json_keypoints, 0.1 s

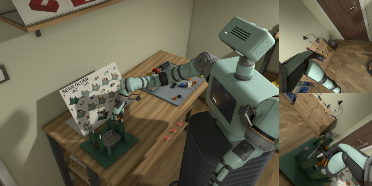R 520 -217 133, 0 1 -100, 79 61 0, 19, tips 13 21 104, 17 53 106, 3 53 105. L 317 392 476, 0 0 -100, -94 -34 0, 81, tips 13 10 103, 18 -89 104, 3 -90 105. Base. Camera 608 659 992, -18 -77 -61, -97 23 0
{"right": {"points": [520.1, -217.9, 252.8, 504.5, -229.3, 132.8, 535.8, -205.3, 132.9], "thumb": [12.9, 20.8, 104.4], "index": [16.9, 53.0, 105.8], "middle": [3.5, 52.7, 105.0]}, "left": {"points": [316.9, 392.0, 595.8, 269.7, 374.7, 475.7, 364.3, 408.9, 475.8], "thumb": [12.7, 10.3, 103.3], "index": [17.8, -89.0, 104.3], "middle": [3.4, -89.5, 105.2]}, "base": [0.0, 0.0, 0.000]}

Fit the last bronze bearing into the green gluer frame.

{"right": {"points": [523.2, -217.0, 226.3, 512.7, -224.1, 106.6, 528.6, -211.9, 106.1], "thumb": [13.9, 40.1, 99.6], "index": [16.7, 40.4, 101.7], "middle": [4.1, 45.5, 103.0]}, "left": {"points": [317.6, 391.5, 595.7, 270.3, 374.2, 475.7, 364.9, 408.5, 475.7]}}
